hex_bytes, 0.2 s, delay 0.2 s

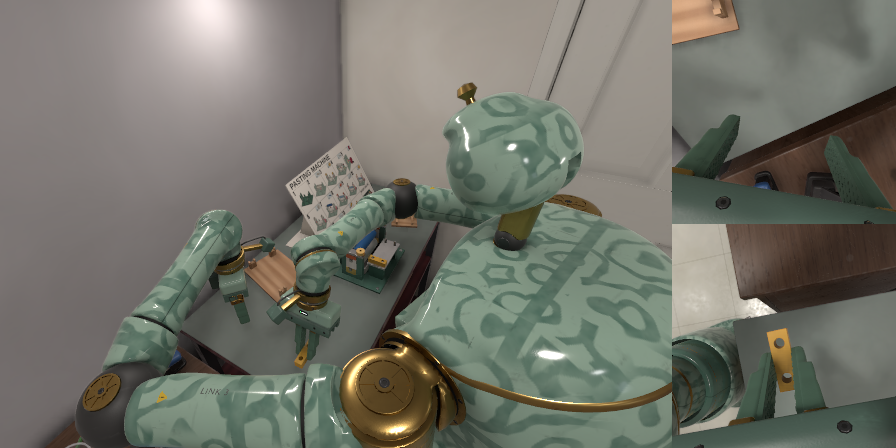R -80 586 347, -15 95 -27, -88 0 47, 16. L -232 562 452, -1 100 0, 34 0 -94, 80. Base. Camera 1514, -2 61 79, 100 3 0

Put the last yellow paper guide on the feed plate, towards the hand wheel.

6068227157667F19AAEA4800800800800800800456800800800
